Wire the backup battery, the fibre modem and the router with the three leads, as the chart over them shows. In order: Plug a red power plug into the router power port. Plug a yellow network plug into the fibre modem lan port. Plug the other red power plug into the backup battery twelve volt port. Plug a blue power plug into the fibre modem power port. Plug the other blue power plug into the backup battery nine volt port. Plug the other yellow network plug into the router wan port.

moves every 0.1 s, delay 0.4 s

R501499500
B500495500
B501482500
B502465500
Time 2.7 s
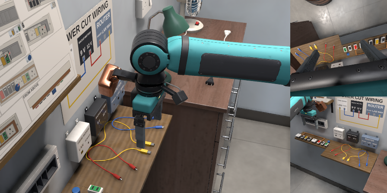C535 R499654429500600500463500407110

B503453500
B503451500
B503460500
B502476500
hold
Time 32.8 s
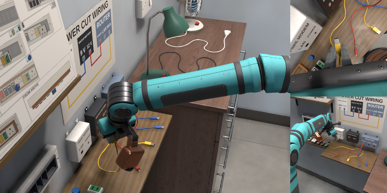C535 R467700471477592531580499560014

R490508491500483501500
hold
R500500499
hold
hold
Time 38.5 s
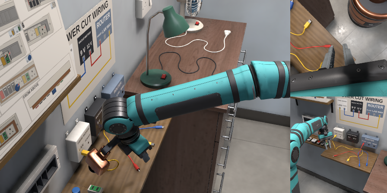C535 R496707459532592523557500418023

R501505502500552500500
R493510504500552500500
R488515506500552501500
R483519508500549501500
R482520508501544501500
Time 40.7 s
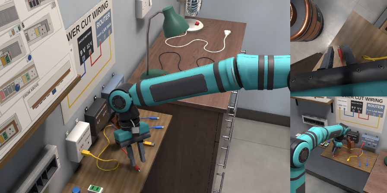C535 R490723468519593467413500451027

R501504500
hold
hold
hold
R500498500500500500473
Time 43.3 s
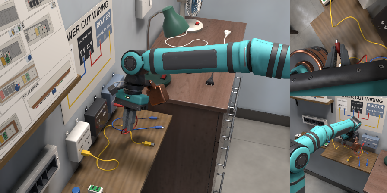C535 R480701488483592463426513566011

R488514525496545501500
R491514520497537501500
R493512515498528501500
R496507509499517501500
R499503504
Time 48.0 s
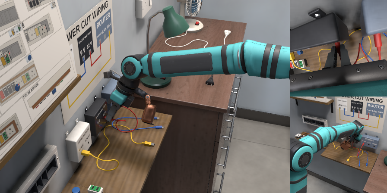C535 R463707509455589491530524592011

R514481500
R525476501500492498503
R535480502501480496500
R536490504502465493500
R531499505503455492500
R525502504504450491500
R521504504505448491500
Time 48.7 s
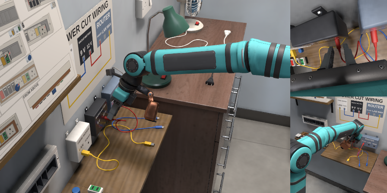C535 R465704509456589491530524592026

R521503505506447492500
R520503506507447493500
R521503507508447494500
R522504508509448495500
R523504509510448497500
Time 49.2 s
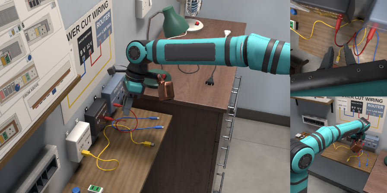C535 R478701510477594474473519594027

R524505510511448498500
R523506511511448500500
R522506511511448501500
R521507511510448503500
R520508511509449504500
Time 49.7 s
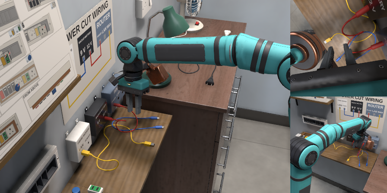C535 R487703514504598478416515552027

R520508510508449506500
R518509510507449507500
R518510509506449509500
R517511509506449509500
R517512508504449510500
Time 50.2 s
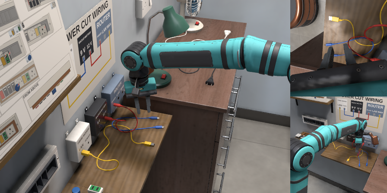C535 R496706519510599499402510482027

R517513507503449511500
R517514506501452510500
R516513505500455510500
R513511503499462508500
R511509502498470507500
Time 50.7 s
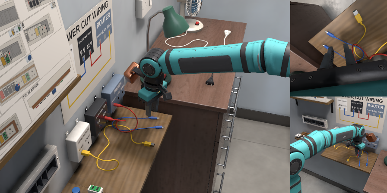C535 R503711523495599510439505421027

R507505501499480504500
R505503500499489502500
hold
hold
hold
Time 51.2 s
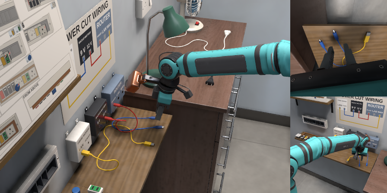C535 R509716525477597502497501400027

R500500500500501500500
R500507501500502500500
R500517502500503500500
R500526503
R500530503500502500500
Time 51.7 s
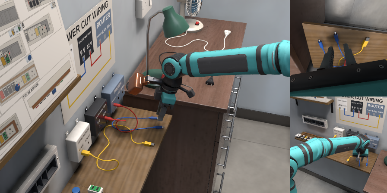C535 R510717525476597498506500400027

R501526502
R501519501
R501512500
R501508499500498500489
R500504499500489500500
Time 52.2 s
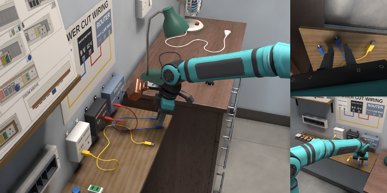C535 R509725526476597499503500400027

R500501499501478499500
R500499499502465495500
R501500499504456491500
R501500498506450487500
R501501499509449486500
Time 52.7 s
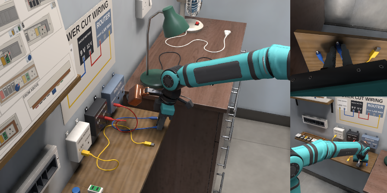C535 R509731526476597498506499400016

R502500499515453482497
R501499500522460479509
R501497500528472478500
R500495500530483480500
R500496500523493487500
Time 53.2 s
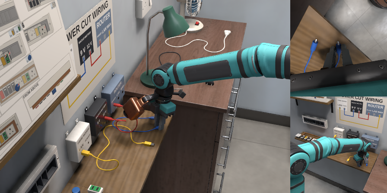C535 R510731526491599494562501421016

R500498499
hold
hold
hold
hold
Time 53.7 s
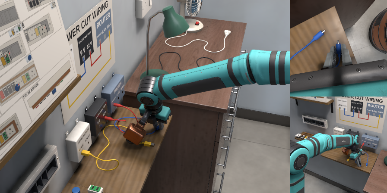C535 R510731526517593531588500453015

hold
R501499500500500500492
R501499500500500500492
R501499500500500500494
R501499499500500500494
R502495499500500500495
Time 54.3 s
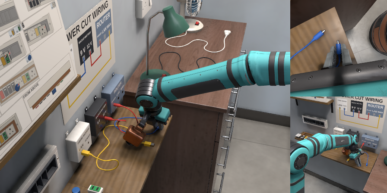C535 R510731526518593533588500452015

R506485498
R507471496500498500500
R502457492500494500500
R491450486500488500500
R476452479500479500500
R466458471500471500500
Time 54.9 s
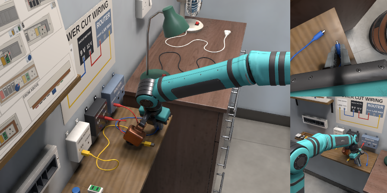C535 R510730526518593533588500452011

R460464463501464500500
R461469457501459500500
R465473450500455500500
R471477445500453500500
R476481441500452501500
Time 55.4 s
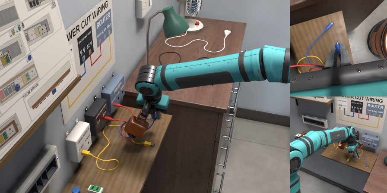C535 R505712520511593536596500471011

R476486440500452501500
R472492442499452501500
R465499446499454501500
R455505454499457501500
R449510463500463501500
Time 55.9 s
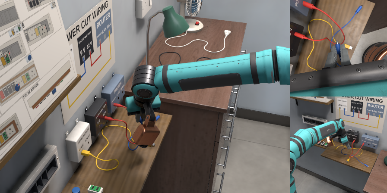C535 R491701500488592536594499534011

R447513473500469500500
R451514481500476500500
R460512488499482501500
R472510493499488501500
R485505497
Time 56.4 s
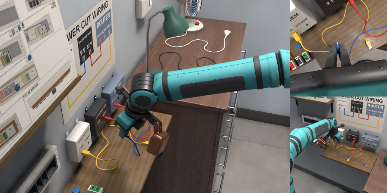C535 R475701478468592522555500584011

hold
R499499500
hold
hold
hold
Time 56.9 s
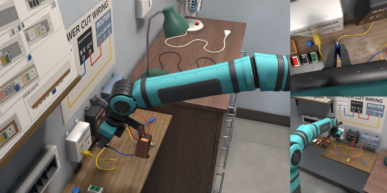C535 R460706473464592513532500595011

hold
hold
hold
hold
R499499501500499499500
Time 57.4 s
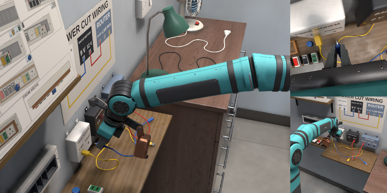C535 R459706473463592512531500595011

R497499501
R496499502499500498500
R495500502499500498500
R495500502499500498500
R494499503
